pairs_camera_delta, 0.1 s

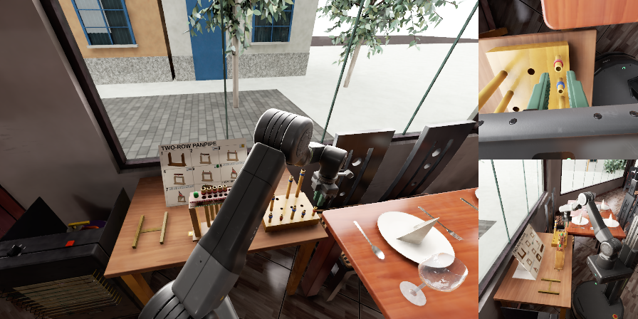R 341 177 815, -1 81 58, 17 58 -80, 23. Base. Camera 766, 0 -81 -59

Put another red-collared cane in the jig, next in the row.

position x=+0 y=+4 z=+3 rotation rx=+0.1 ry=+0.1 rz=-0.2 | base forward=+0 left=+0 turn_left=+0.0
